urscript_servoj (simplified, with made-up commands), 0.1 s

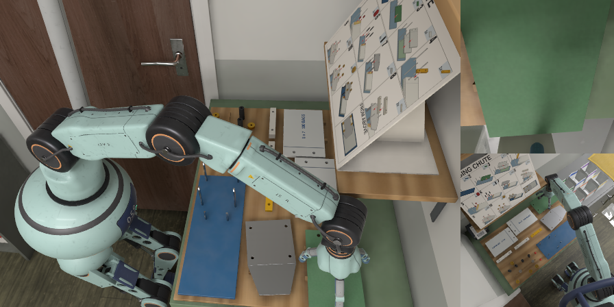R joints 17 53 56 4 58 10, 635 -191 45, 8 0 -100, 87 -49 7, 142, tips 0 -85 145, 74 43 145, -74 42 145. Torso joints 271. Base. Camera 482 -574 932, -12 64 -76, 99 11 -6
servoj([0.2938, 0.9334, 0.9836, 0.0783, 1.0129, 0.1780])
rq_move(0)
set_thumb([0.000, -0.085, 0.145])
set_index([0.074, 0.043, 0.145])
set_middle([-0.074, 0.042, 0.145])
set_torso([0.271])
set_base([0.000, 0.000, 0.0000])

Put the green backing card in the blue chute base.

servoj([0.2880, 0.9790, 0.9046, 0.0588, 1.0843, 0.1954])
set_thumb([0.000, -0.086, 0.145])
set_index([0.074, 0.042, 0.144])
set_middle([-0.075, 0.042, 0.145])
set_base([0.000, 0.000, -0.0001])
